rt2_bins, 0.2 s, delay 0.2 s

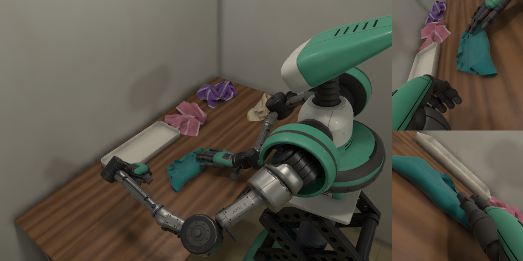R 393 52 773, 30 -3 -95, 95 -2 31, 29, tips 55 104 74, 27 143 97, 5 154 102, -17 142 102, -40 123 85. L 526 332 869, 2 -1 -100, -25 97 -1, 51, tips 14 -14 124, 20 -79 126, 4 -80 125, -13 -80 122, -28 -82 109. Base. Camera -70 814 1708, 46 -63 -62, -83 -56 -4

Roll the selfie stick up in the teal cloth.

0 128 128 125 128 128 128 177 129 128 129 128 128 128 128 128 128 128 128 128 128 128 128 128 128 128 128 128 128 120 128 128 128 128 128 128 128 128 128 128 128 128 128 128 128 128 128 128
